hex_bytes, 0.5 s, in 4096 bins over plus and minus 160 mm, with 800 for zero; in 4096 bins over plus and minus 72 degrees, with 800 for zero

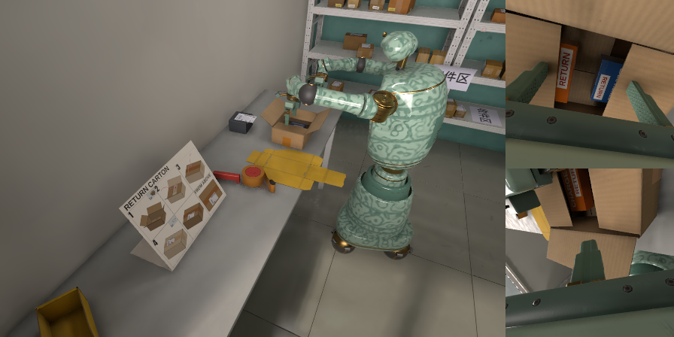R 353 778 1551, -26 78 -57, 34 62 71, 0. L 217 862 1510, -1 100 0, 43 0 90, 110. Base. Camera 1725, 0 63 77, 100 0 0

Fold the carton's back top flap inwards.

2F88178A96A48017FFFFF800800800800800800000800800800
